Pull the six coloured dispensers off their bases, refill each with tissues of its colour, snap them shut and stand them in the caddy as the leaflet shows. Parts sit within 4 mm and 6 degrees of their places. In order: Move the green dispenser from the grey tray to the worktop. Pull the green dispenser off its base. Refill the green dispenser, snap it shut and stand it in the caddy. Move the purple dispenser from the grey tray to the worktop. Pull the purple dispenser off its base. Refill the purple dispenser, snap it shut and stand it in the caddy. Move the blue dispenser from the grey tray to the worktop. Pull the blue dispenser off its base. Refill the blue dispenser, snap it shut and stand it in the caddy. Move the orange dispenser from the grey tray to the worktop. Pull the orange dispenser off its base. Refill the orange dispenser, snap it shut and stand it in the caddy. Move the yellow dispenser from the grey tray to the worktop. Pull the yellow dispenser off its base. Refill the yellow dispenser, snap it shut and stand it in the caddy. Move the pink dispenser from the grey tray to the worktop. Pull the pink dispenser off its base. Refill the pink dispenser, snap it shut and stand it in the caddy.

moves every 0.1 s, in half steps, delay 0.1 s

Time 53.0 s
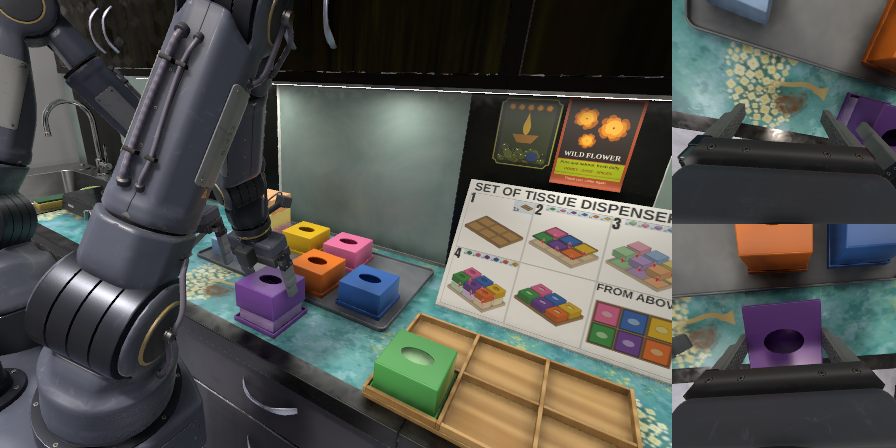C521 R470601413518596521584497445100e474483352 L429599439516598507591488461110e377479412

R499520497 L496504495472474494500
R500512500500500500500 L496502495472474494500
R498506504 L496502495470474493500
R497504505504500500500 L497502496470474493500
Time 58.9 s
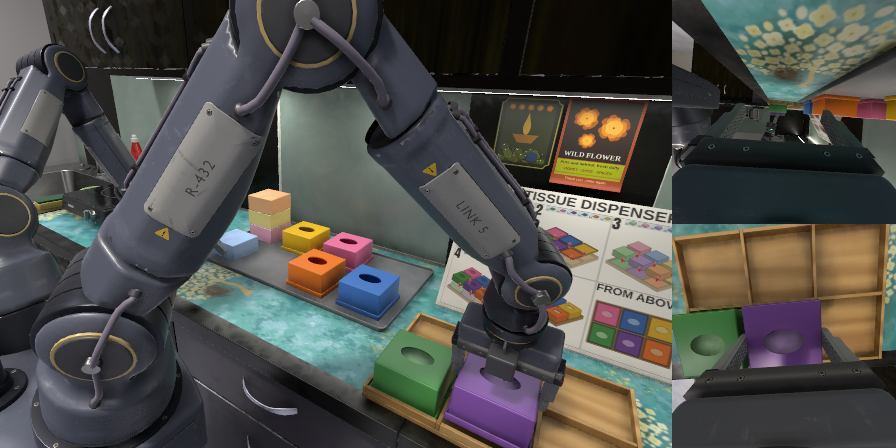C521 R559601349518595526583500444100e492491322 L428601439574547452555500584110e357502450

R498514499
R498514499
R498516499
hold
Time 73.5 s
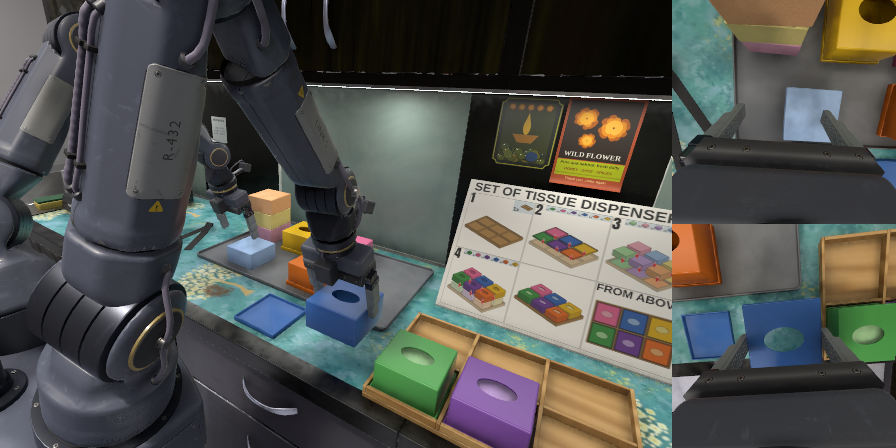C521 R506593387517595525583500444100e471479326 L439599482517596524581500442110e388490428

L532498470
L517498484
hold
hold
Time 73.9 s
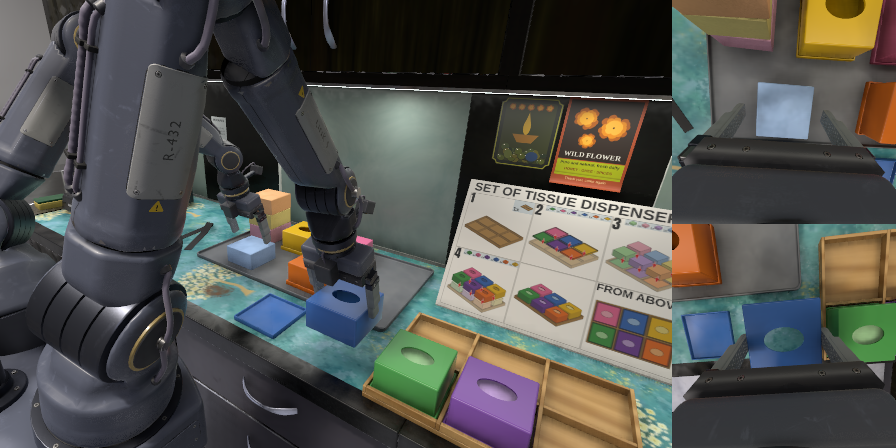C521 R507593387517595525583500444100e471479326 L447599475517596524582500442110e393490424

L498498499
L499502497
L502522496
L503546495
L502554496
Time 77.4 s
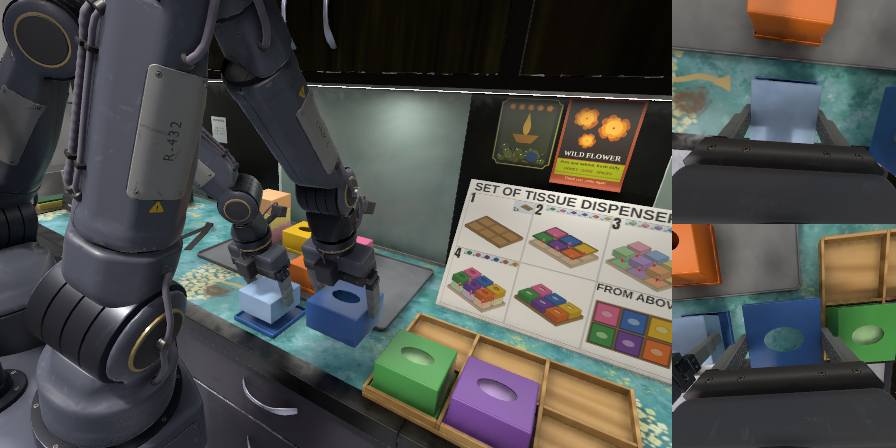C521 R507593387517595525583500444100e471479326 L470605412516596524583500444086e410491382

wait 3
L497498501
hold
L497498501
hold
hold
L497510501
L497522501
L497528501
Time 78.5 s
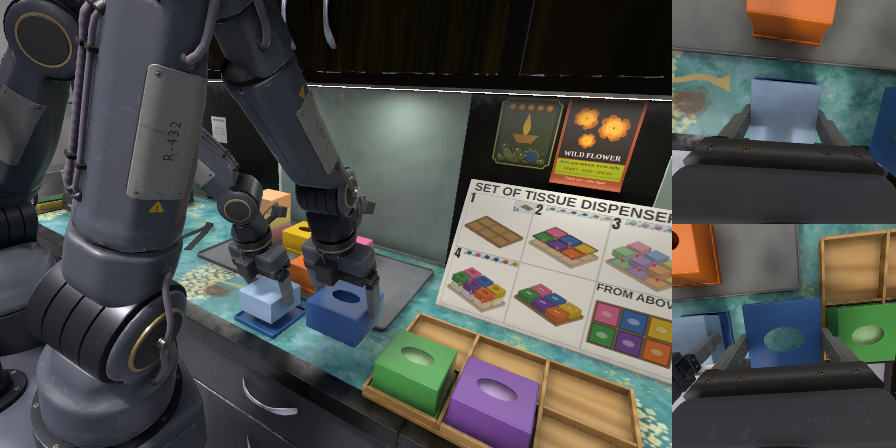C521 R507593387517595525583500444100e471479326 L470606412516596523583500444086e410491382

L498522499500500500524
L496512500
hold
L497500501
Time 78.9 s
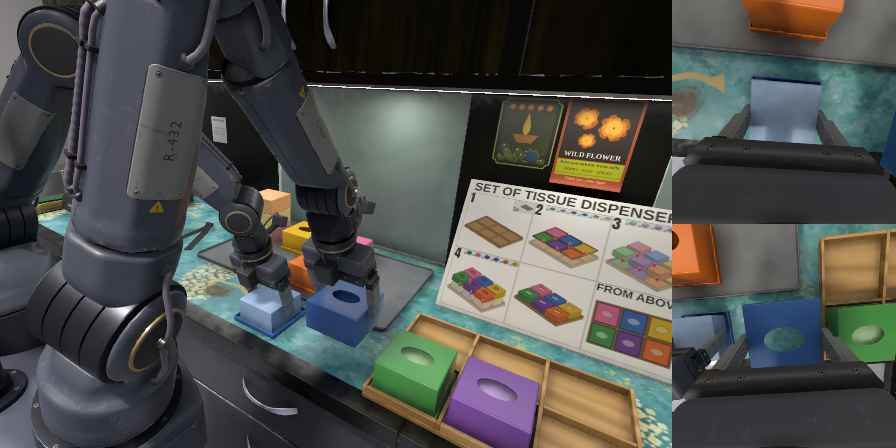C521 R507593387517595525583500444100e471479326 L470610412516596523583500444086e413494382

hold
hold
hold
hold
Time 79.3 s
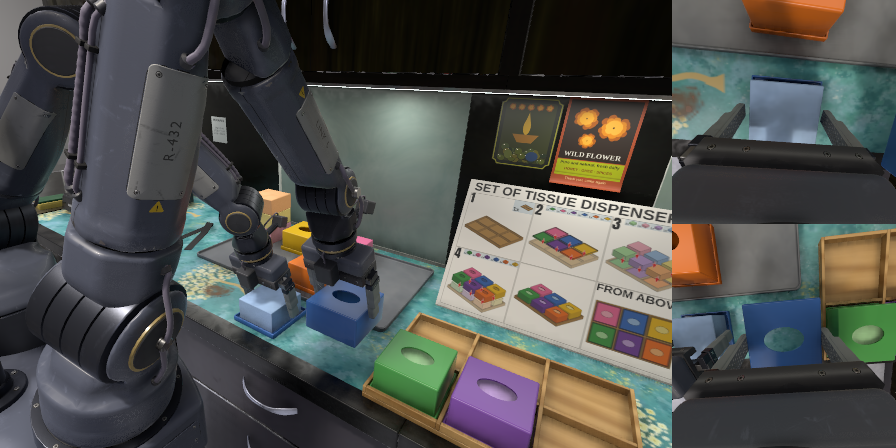C521 R507593387517595525583500444100e471479326 L470611412516596523583500444110e414494382

L498474499
R495498502 L495448502
R475498514 L480428512
R453498529 L459432526
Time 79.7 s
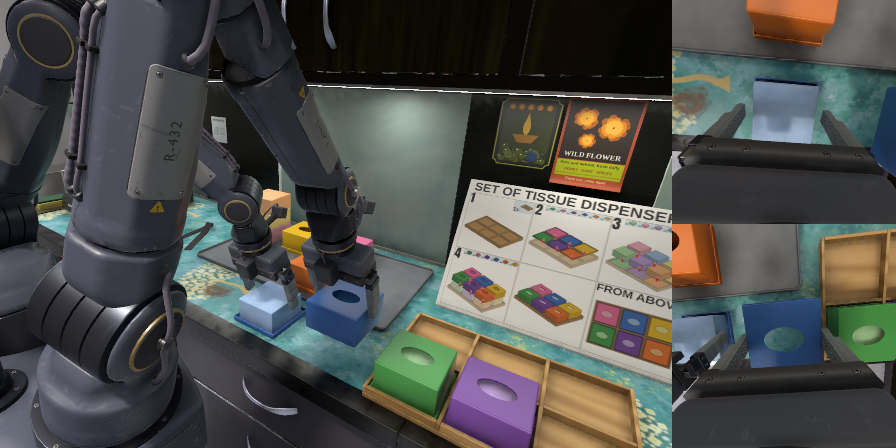C521 R506593387517595525583500444100e471479326 L469604413516596523583500444110e410491382

R428498545 L434456542
R411498556 L415482556
R402498563 L405500562
R403498561 L406504561
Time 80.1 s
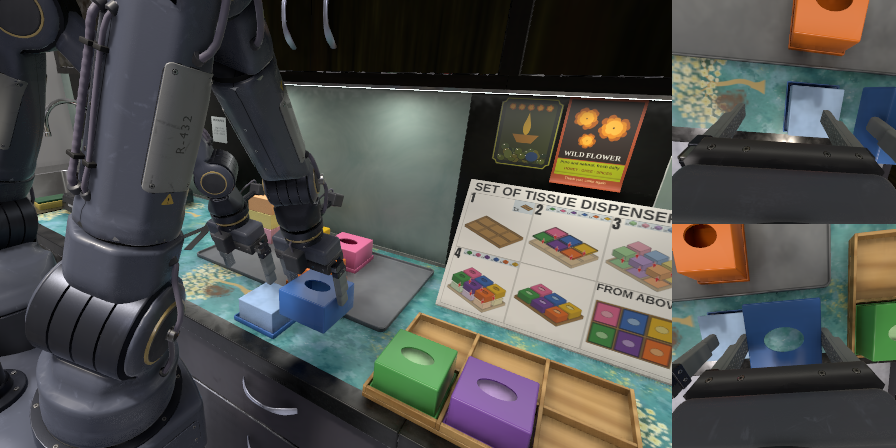C521 R491593397517595525583500444100e469478331 L456597422516596523583500444110e398483388

R408498557 L407504559
R417498553 L410504558
R432498543 L417502553
R452498531 L431502544
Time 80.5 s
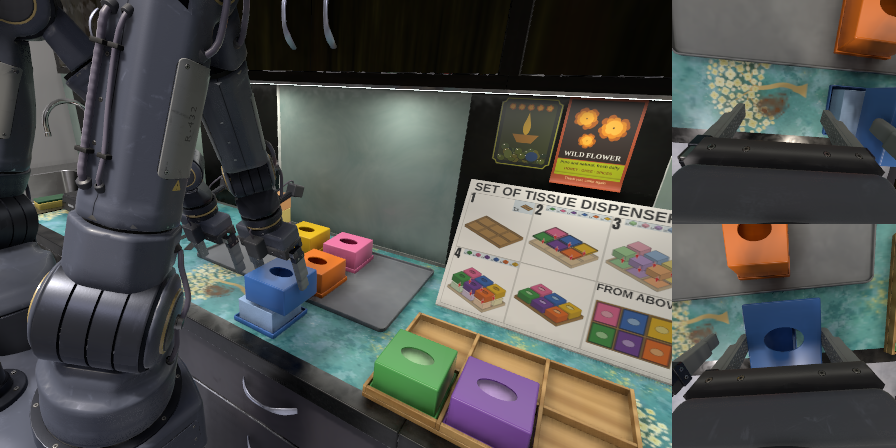C521 R474593409517595525583500444100e464478342 L437598434516596523583500444110e388480396

R477498513 L460500524
hold
hold
R499500497
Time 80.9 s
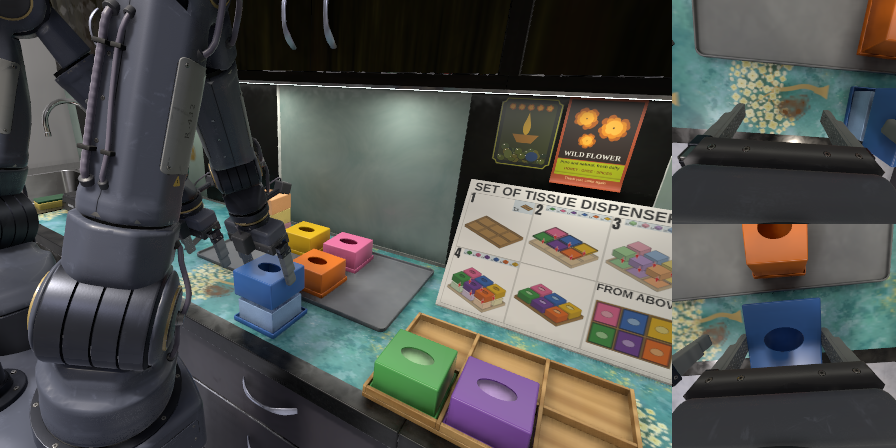C521 R469592412517595525583500444100e461478346 L430598439516596523583500444110e382478400

hold
hold
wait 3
L501500498
hold
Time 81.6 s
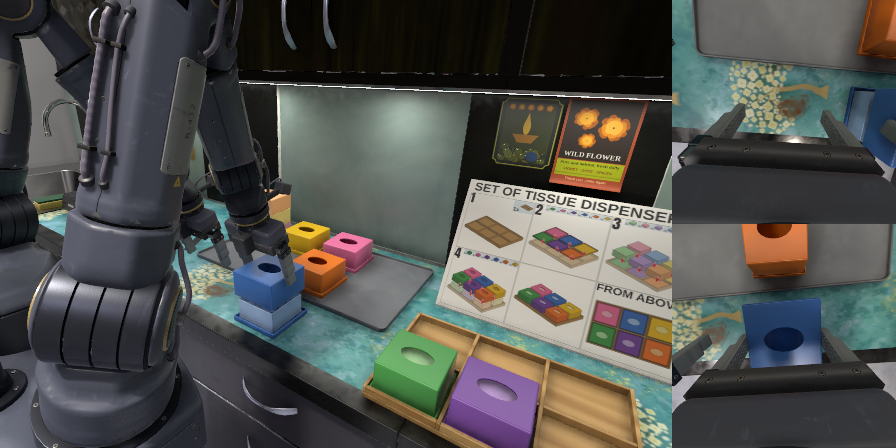C521 R469593412517595525583500444100e461478346 L430598439516596523583500444110e383478400

hold
L498498499
hold
R498504499 L498500499496496500500
R498518499 L496500498489490499500
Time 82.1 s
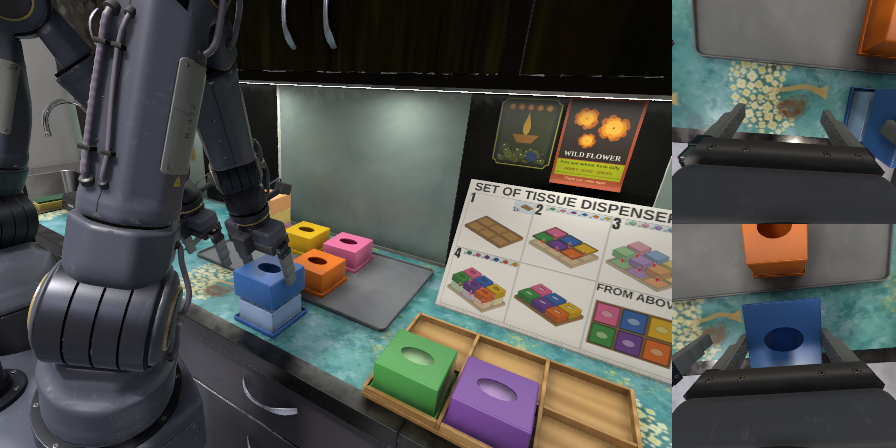C521 R469593412517595525583500444100e461478346 L430598439516596523583500444110e383478400

R498530499498500499500 L496502498482484495500
R498534499494500499500 L495504497476478494500
R498534499492500498500 L493504496472476494500
R498532499490500497500 L494504494472474494500
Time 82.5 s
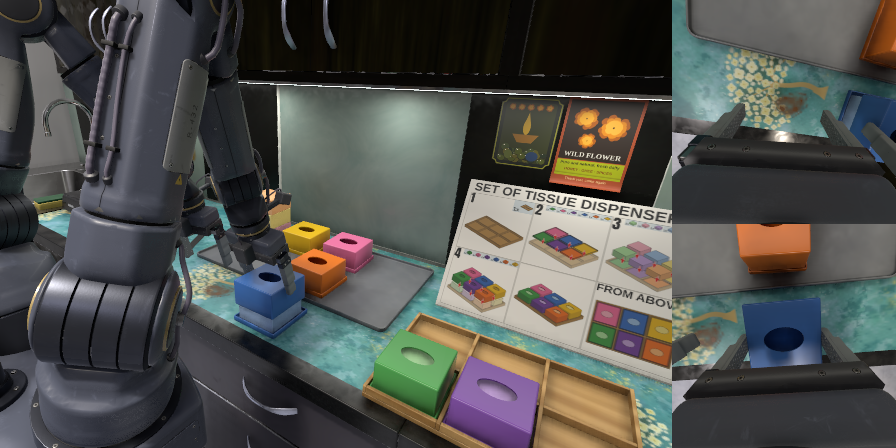C521 R469599412517596522583498444100e460479352 L430599438516598512589491456110e380479406

R499526497492500498500 L496504495472474494500
R499520497 L496504495469474495500
R500512500 L495502497469474495500
R497506505502500501500 L495502497470474493500
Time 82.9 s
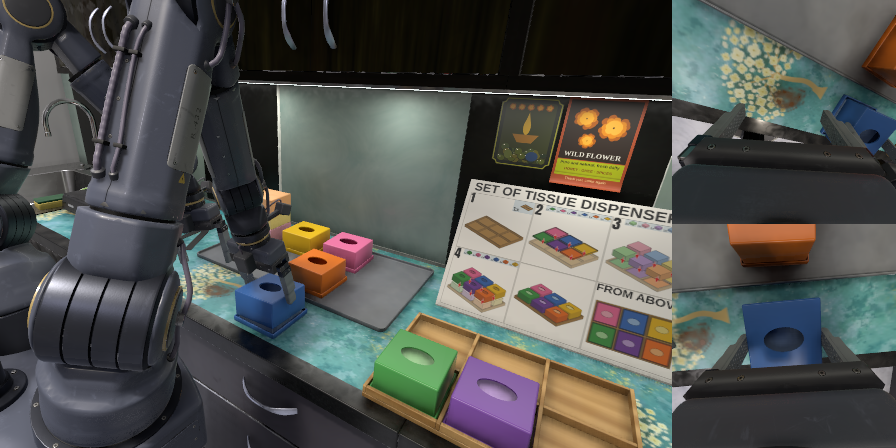C521 R469604412518597518583495444100e459481359 L429600438520598494595480476110e376481415

R499502506504500500500 L497502496470472493500
R500506500509500500500 L497502496470472493500
R500510496511500501500 L496502495472474494500
R498512495510500503500 L496500498472474494500
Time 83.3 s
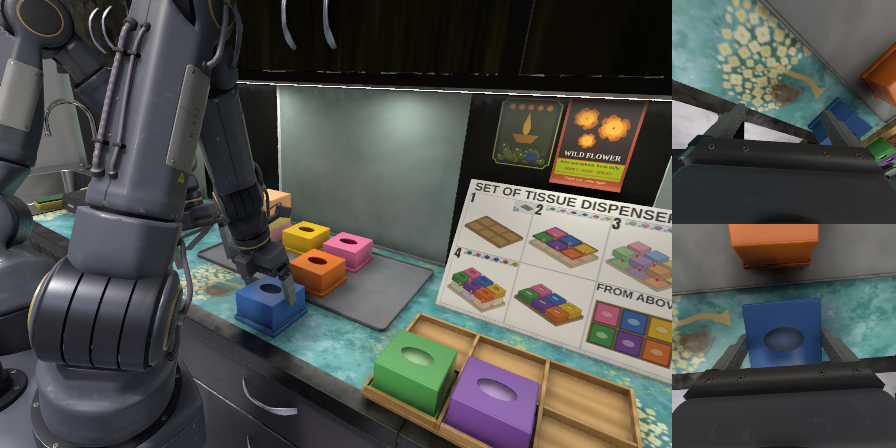C521 R469606413518596522583497444100e457481361 L428601438527594478596473500110e373483423

R497514496 L496500498469474495500
R497518496 L499502497469474495500e497516530
R499520497 L499502497476480494500
L500500500488490496500
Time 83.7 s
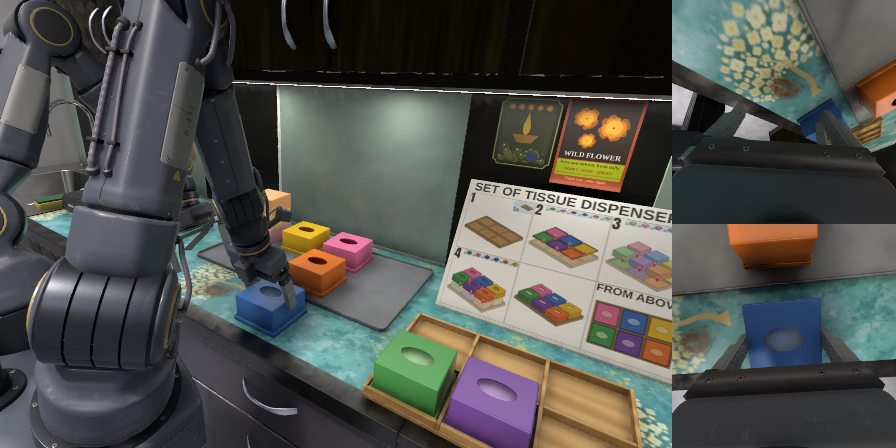C521 R469607412517595525583500444100e456481362 L428601437535587465593471523110e371486430

hold
hold
hold
R499480497500500500500 L499498497489488499500
R504440497 L499498497477478497500
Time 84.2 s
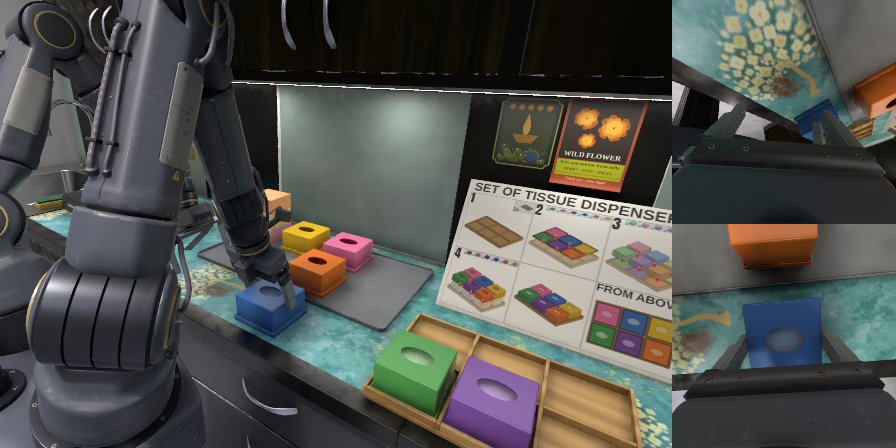C521 R469607412517595525583500444100e455481362 L428601437537585463592471526110e371487431

R524410493 L496498498469474495500
R548408478 L496498498470474493500
R573434469 L498500499472474494500
R592458464 L498500499472474494500
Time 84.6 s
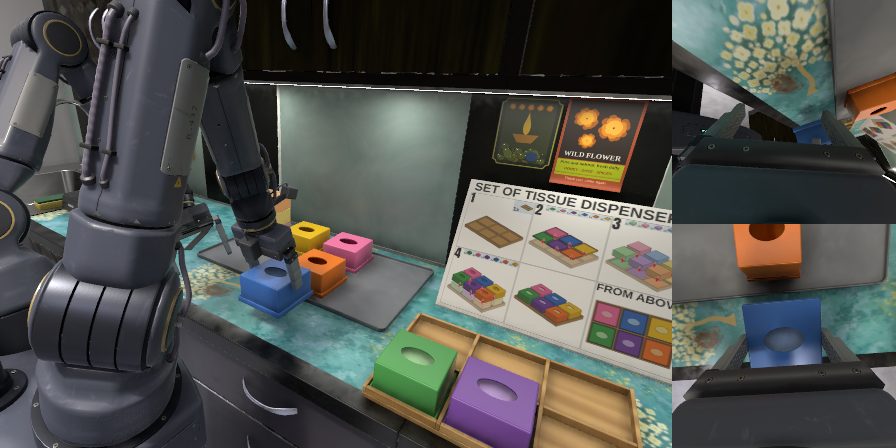C521 R474593411517595525583500444100e463478344 L428601438547576455585475546110e369490436

R603480460 L500500500470474493500
R603490460 L499500502470474493500
R606496459 L499500502469472495500
R604498459 L497498501471472496500
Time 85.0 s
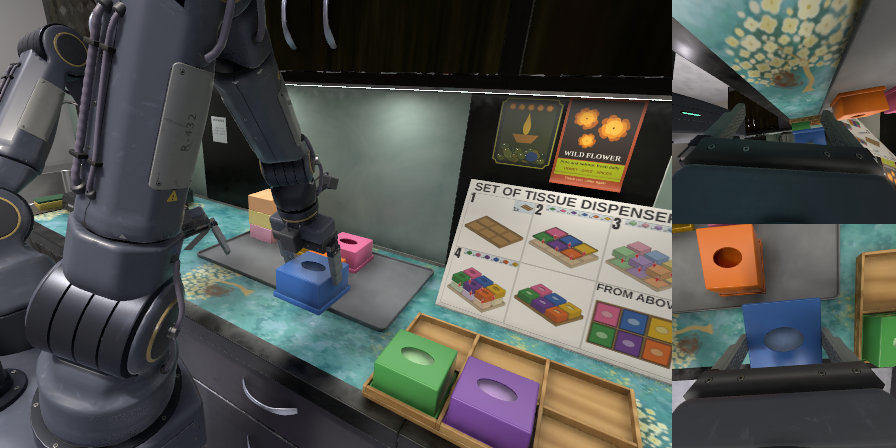C521 R494587403517595525583500444100e469478332 L428601438559564450574483565110e366495442

R607498458 L497498501472474494500
R607498458 L498498504474478493500
R604498459 L498500504480482496500
R607498458 L499500502486486497500
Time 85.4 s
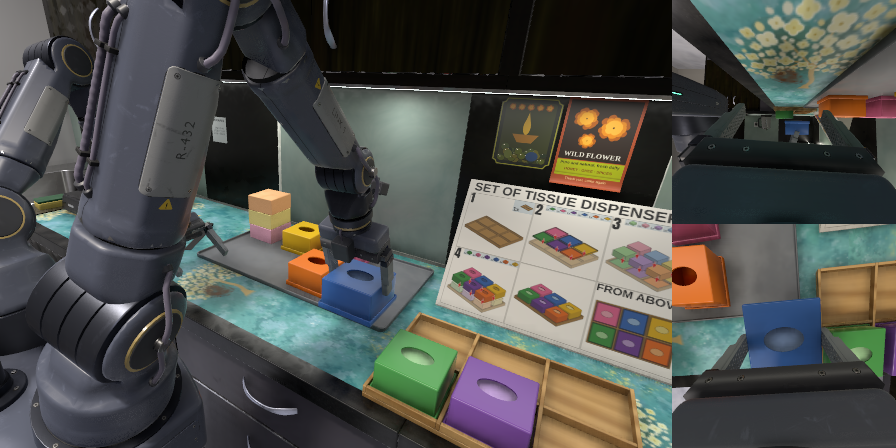C521 R516587395517595526583500444100e474480330 L428601438570551450560495580110e364499447

R607498458
R604500459
R603500460498500499500 L498498499500500500500
R603498460
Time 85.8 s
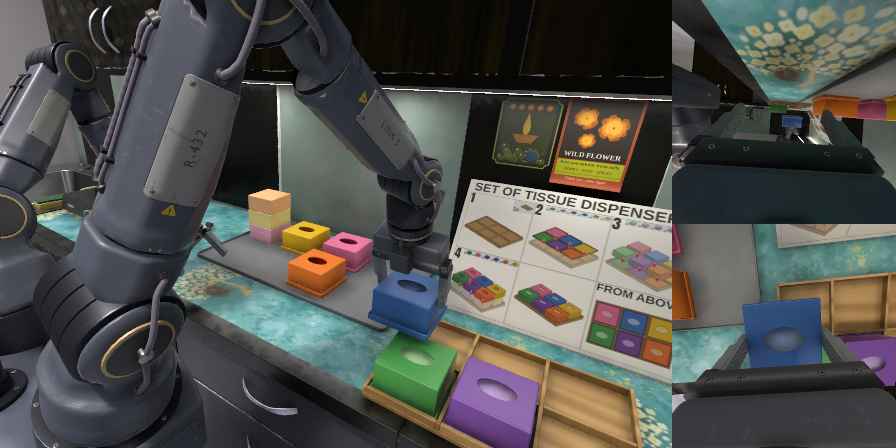C521 R538587387517595525583500444100e481483332 L428601439574547452555500583110e363501449

R603498460
R605498457
R596498461 L498500499
R590498464
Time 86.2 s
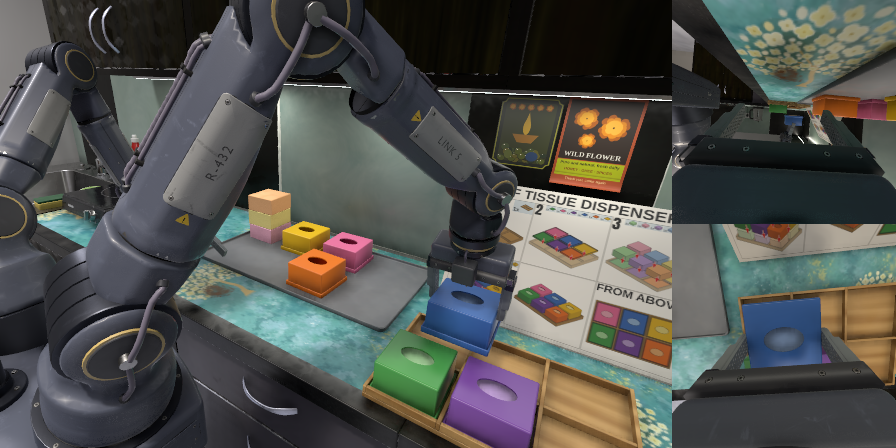C521 R559587379516595525583500444100e490489334 L428601439574547452555500584110e363500449

R569498474
R550498479
R524496490
hold
